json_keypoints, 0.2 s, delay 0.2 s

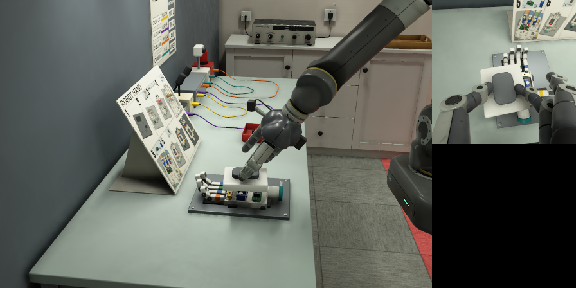R 524 -22 126, 55 -14 -83, -25 -97 -1, 42, tips 0 -33 176, 30 94 177, 0 32 178, -30 107 171. Camera 577 1099 643, 2 -93 -38, -100 -3 0
{"arm": {"points": [458.7, -5.3, 225.2, 532.2, 8.3, 126.2, 516.3, -52.0, 125.8], "thumb": [0.0, -33.4, 175.7], "index": [30.3, 94.4, 176.6], "middle": [0.0, 32.3, 177.7], "ring": [-30.3, 106.8, 171.1]}}

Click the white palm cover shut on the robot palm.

{"arm": {"points": [457.3, -43.2, 208.1, 528.9, -42.4, 109.0, 513.6, -87.2, 108.9], "thumb": [0.0, -13.6, 169.8], "index": [30.3, 94.2, 176.7], "middle": [0.0, 3.2, 168.0], "ring": [-30.3, 108.0, 170.5]}}
